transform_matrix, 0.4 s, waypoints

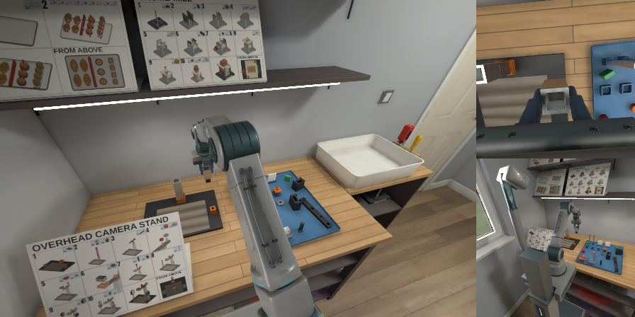R 696 66 209, 14 -1 -99, -2 -100 0, 36. Base. Camera 7 124 775, 77 -24 -59, -30 -96 0
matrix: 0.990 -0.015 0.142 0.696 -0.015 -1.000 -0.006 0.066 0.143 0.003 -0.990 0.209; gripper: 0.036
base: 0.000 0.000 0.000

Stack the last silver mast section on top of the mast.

matrix: 0.990 -0.024 0.142 0.722 -0.023 -1.000 -0.008 0.174 0.142 0.004 -0.990 0.234; gripper: 0.000
